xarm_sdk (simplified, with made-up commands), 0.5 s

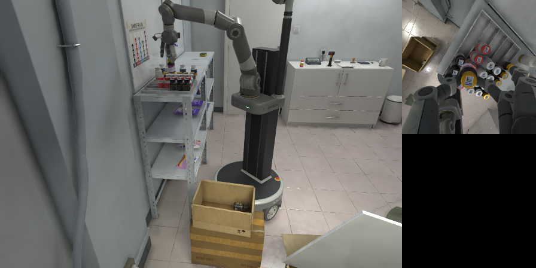R 540 -230 1305, -8 -17 -98, -22 -96 18, 28, tips 0 -28 176, 30 97 176, 0 24 178, -30 105 172. Base. Camera 1325 1140 1577, -53 -72 -46, -80 60 -3
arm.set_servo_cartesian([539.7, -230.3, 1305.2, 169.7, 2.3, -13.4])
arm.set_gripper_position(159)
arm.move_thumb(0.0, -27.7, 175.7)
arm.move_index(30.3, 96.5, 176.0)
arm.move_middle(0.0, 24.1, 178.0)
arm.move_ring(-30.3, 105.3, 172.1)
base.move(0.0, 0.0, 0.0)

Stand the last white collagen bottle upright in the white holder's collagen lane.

arm.set_servo_cartesian([535.2, -377.8, 1302.7, 167.5, 0.3, -20.0])
arm.set_gripper_position(75)
arm.move_thumb(0.0, -20.2, 172.8)
arm.move_index(30.3, 96.2, 176.1)
arm.move_middle(0.0, 12.2, 174.1)
arm.move_ring(-30.3, 108.9, 169.9)
base.move(0.0, 0.2, 0.0)
